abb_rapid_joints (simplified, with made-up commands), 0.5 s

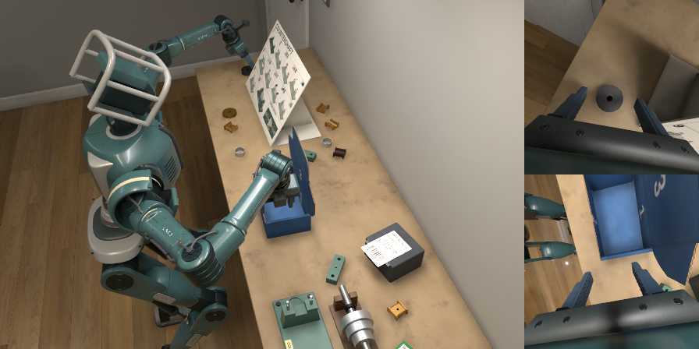R joints 122 66 -104 111 -62 88 -44, 399 -253 160, 0 26 -97, 100 0 0, 70. L joints 91 76 -88 52 -88 68 -9, 498 682 61, 40 10 -91, 26 -97 0, 84. Torso joints 322. Base. Camera 221 -1185 1203, 11 71 -69, 97 -22 -7
T_ROB_R: MoveAbsJ [121.6,65.7,-104.4,111.2,-62.4,88.1,-44.3], v10, fine, tool0;
T_ROB_R: g_MoveTo 69.7;
T_ROB_L: MoveAbsJ [90.9,75.5,-88.0,52.4,-87.8,68.3,-8.8], v10, fine, tool0;
T_ROB_L: g_MoveTo 84.1;
Set_torso [321.6];
Set_base [0.0,0.0,0.0];

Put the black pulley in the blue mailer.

T_ROB_L: MoveAbsJ [84.3,75.4,-88.9,52.3,-84.3,61.5,-9.4], v100, fine, tool0;
Set_base [0.0,0.1,0.0];
